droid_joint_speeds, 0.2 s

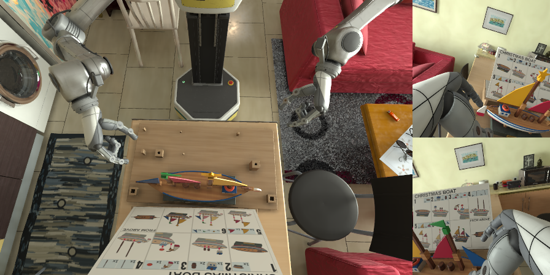R joints 50 56 -32 105 58 -57 77, 761 -216 1174, 18 67 -72, 98 -21 5, 39, tips 12 13 134, 16 88 135, 6 47 80, -11 44 71. L joints 76 91 -87 127 33 -26 133, 649 250 1185, 26 -72 -64, -94 -34 0, 27, tips 14 -21 134, 16 -80 136, 7 -47 80, -11 -44 71. Torso joints 782. Base. Camera 931 9 1767, -33 0 -94, -2 100 0

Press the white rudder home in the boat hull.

[-0.17, 0.01, 0.07, -0.03, -0.05, 0.08, 0.10, 0.68, 0.002, 0.017, 0.000, 0.000, -0.015, 0.000, 0.000, 0.000, 0.000, 0.000, 0.000, 0.000, 0.25, -0.27, -0.19, -0.35, 0.45, 0.16, -0.52, 0.83, 0.005, -0.015, 0.000, 0.000, 0.020, 0.000, 0.000, 0.000, 0.000, 0.000, 0.000, 0.000, -0.001, 0.000, 0.000, 0.00]
